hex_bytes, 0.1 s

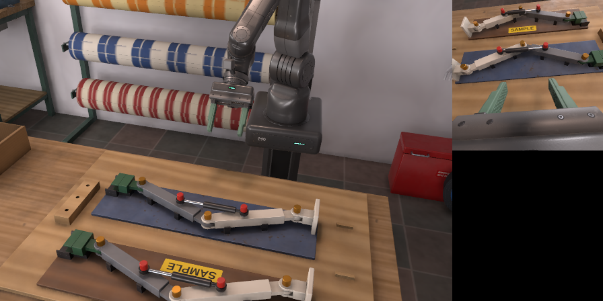R 14 541 924, -18 67 -72, -97 0 24, 70. Base. Camera 717, 2 55 84, 100 -3 0

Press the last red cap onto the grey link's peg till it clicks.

done
